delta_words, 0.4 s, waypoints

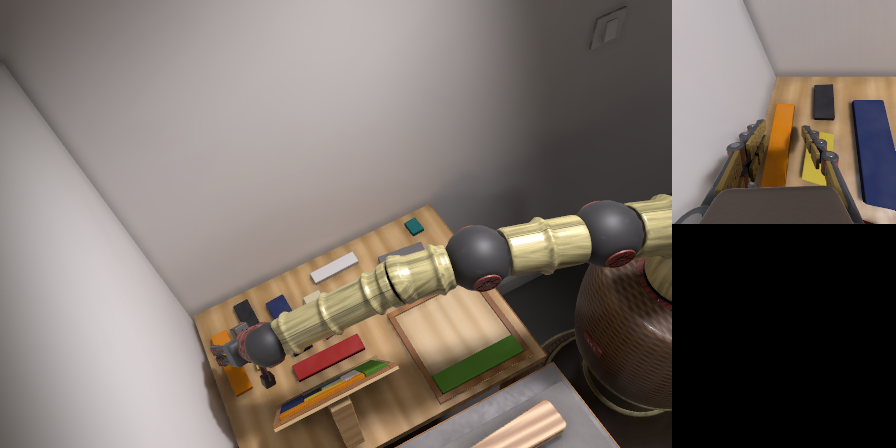R -411 1174 570, -51 77 38, 76 20 61, 57. Base. Camera 1239, -12 79 60, 99 14 0

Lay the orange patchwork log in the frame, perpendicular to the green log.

R left 15 down 5 near 10 tipnear 3 cw 2 tipleft 2 B500500500
